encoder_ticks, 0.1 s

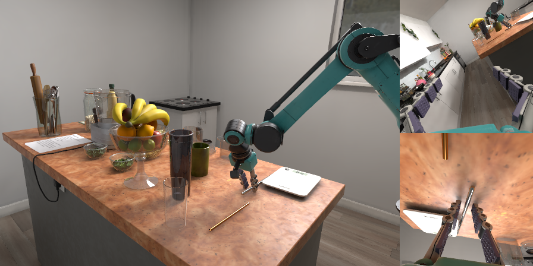R joints 68 44 141 -26 100 110, 124 -690 23, -47 0 -88, 1 -100 0, 28. L joints 12 57 154 86 97 68, 580 35 128, 8 -99 -7, -93 -5 -36, 116. Torso joints 272. Camera 926 -240 463, -73 -64 -26, -66 75 3
2816,2547,3651,1751,3186,3297,28,2184,2694,3804,3026,3152,2822,116,272

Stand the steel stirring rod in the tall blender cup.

2817,2551,3655,1751,3186,3296,28,2184,2693,3804,3026,3152,2822,116,272
